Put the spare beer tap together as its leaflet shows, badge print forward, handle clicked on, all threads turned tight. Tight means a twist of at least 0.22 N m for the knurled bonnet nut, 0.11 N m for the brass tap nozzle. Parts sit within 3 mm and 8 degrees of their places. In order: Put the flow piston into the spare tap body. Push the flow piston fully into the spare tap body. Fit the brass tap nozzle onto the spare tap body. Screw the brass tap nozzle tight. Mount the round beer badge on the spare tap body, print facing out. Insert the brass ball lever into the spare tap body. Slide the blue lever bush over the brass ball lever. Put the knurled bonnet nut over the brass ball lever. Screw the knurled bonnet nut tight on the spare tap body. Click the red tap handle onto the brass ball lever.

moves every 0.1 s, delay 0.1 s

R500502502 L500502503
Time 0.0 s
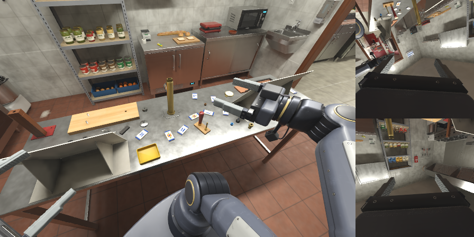C546 R538558329422507563438504422110e552561225 L442568274547507588420460545110e450556157 E458547

L500501503 B500499500
B499497500
B497493500
B495490500
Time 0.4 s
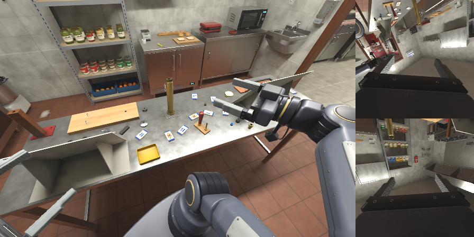C546 R538558329422507563438504422110e552561225 L442568274547507588420460545110e450556157 E458547

B494486500
L500501502 B493483500
B492480500
B491477501
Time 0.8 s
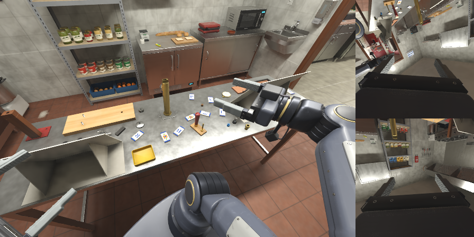C546 R538558329422507563438504422110e553561225 L443568274547507588420460545110e450556157 E458547

B490473501
B488469500
B486467500
B485464500
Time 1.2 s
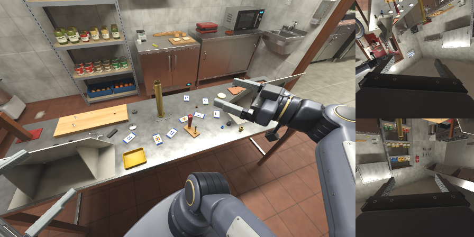C546 R538558329422507563438504422110e553561225 L443568274547507588420460545110e451556157 E458547

B484461501
B483457501
B482455500
B481452500
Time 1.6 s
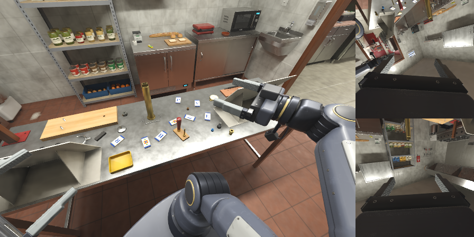C546 R538558329422507563437504422110e551561225 L443568275547507588420460545110e448556157 E458547

B480450501
B478447501
B478447500
B477443500
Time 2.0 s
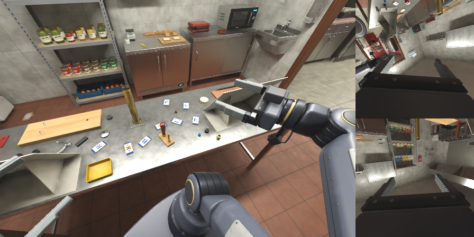C547 R538557325422507563437504422110e548563218 L442568270547507588420460545110e449558150 E458547

B477441501
B476439501
B474436501
B473435500
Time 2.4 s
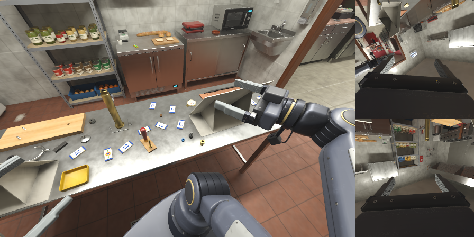C547 R538558325422507563438504422110e547562217 L442568270547507588420460545110e449558149 E458547

B473434501
B473432501
B473432501
B472431500
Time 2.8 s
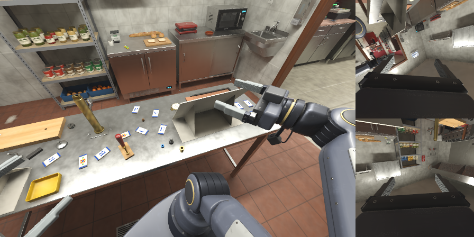C547 R538558325422507563438504422110e547562217 L442568270547507588420460545110e448558149 E458547

B472430501
B471429501
B471428501
B471429500
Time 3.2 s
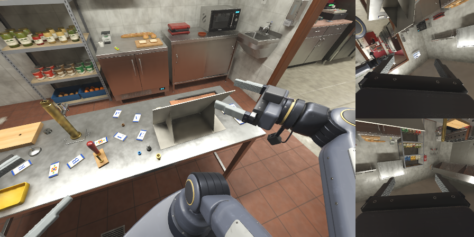C547 R538558325422507563438504422110e547562217 L442568270547507588420460545110e448558149 E458547

B471428501
B471428501
B471429501
B471429500
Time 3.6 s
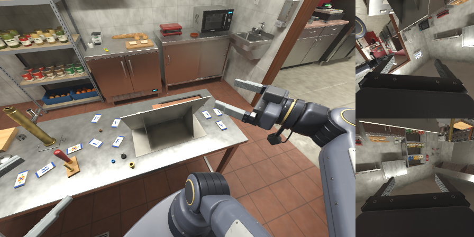C547 R538558325422507563438504422110e550562218 L442568270547507588420460545110e452558150 E458547

B471428501
B472430501
B472429501
B472430500
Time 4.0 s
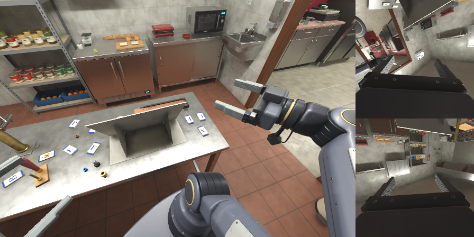C547 R538558325422507563438504422110e547562217 L442568270547507588420460545110e448558149 E458547

B472432501
B473434501
B473433501
B474436500
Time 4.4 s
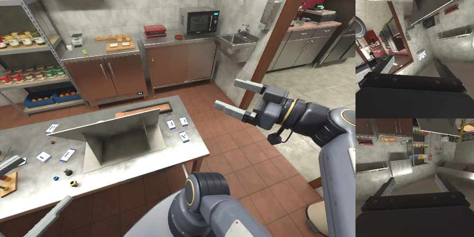C547 R538558325422507563438504422110e547562217 L442568270547507588420460545110e448558149 E458547

B475437501
B475438501
B476441501
B477443500
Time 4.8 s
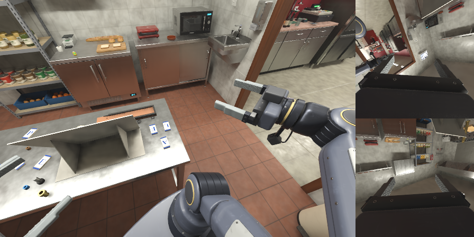C547 R538558325422507563438504422110e547562217 L442568270547507588420460545110e449558149 E458547

B478446500
B479448500
B480450501
B481453501
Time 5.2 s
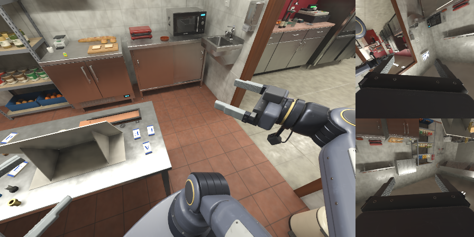C547 R538558325422507563438504422110e548562217 L442568270547507588420460545110e449558149 E458547

B482456501
B483459500
B485462500
B486464500
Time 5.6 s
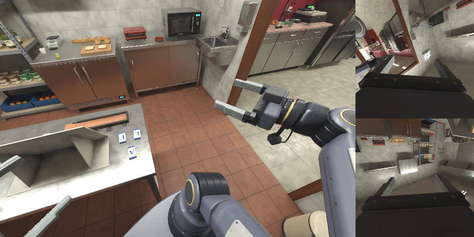C547 R538558325422507563438504422110e550562218 L442568270547507588420460545110e452558150 E458547

B487467501
B488470501
B489473500
B490476500
